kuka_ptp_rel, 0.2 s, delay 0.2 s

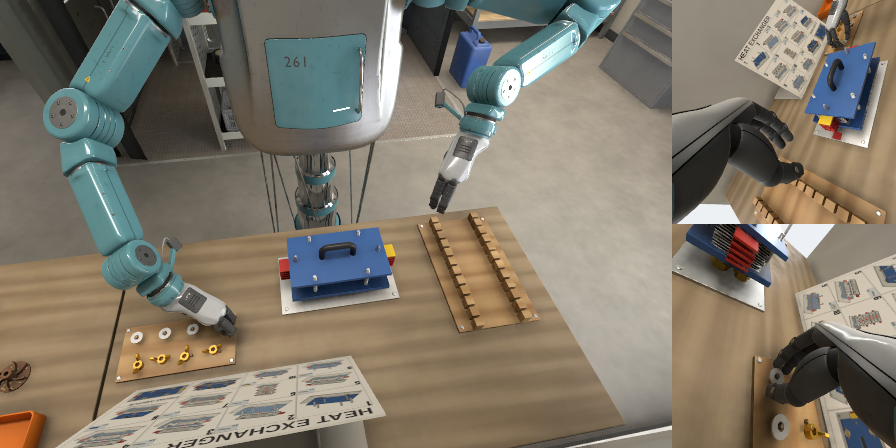R joints 44 45 -68 69 98 -39 -57, 480 -266 26, 0 1 -100, 53 85 1, 24, tips 15 28 125, 24 66 126, 6 66 125. L joints 72 75 -93 136 47 -47 40, 360 221 213, 1 0 -100, -82 57 -1, 32, tips 15 -23 124, 24 -70 125, 7 -70 125. Torso joints 458. Base. Camera 796 -80 733, -60 11 -79, 16 99 2

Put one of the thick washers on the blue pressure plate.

R: PTP_REL {A1 0.04, A2 0.12, A3 -0.02, A4 0.20, A5 -0.06, A6 -0.02, A7 0.16}
R: GRIP(3.1)
R: SET_thumb({thumb_x 0.5, thumb_y 1.6, thumb_z -1.7})
R: SET_index({index_x -0.3, index_y -0.7, index_z -1.2})
R: SET_middle({middle_x 0.0, middle_y 1.0, middle_z -0.5})
L: GRIP(31.5)
